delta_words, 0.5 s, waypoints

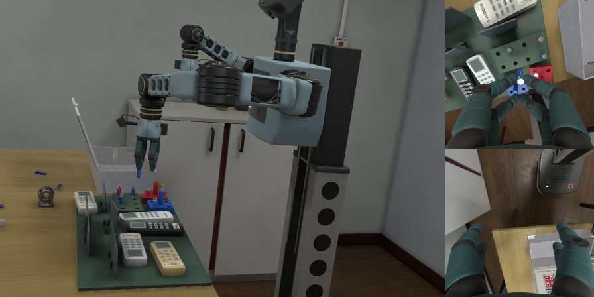R -108 254 1915, 0 100 0, 19 0 -98, 112, tips 19 -66 131, 19 66 131, -19 66 131, -19 -66 131. L -172 391 1388, -1 100 0, 4 0 100, 5, tips 19 12 130, 19 -10 131, -19 -5 130, -19 6 130. Base. Camera 525, 2 23 97, 99 -10 0

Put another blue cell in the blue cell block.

R right 0 tipaway 0t500500500i500500500r500500500 L right 90 down 35 near 23 ccw 13 tipright 1 close 5t500493498i500512495m500511495r500489495
